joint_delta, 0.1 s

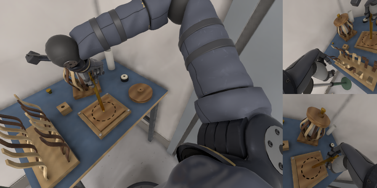R joints 119 27 -113 110 -102 90 -64, 530 -126 230, 1 -1 -100, 80 -60 1, 8, tips 16 35 124, 24 59 125, 7 57 125, -10 43 56, -22 42 51. L joints 90 59 -60 119 80 -87 39, 490 211 311, 0 0 -100, -95 32 0, 11, tips 15 -29 124, 15 -65 125, 6 -44 74, -10 -40 66, -22 -39 60. Torso joints 659. Base. Camera 113 -49 570, 53 -42 -73, -62 -79 0

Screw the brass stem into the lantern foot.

R496500499500498497501492t501511497i499494498m499495497r500500500l501499501 L500500500500500500500501t500500500i500499500m500500500l500500500 B500500500
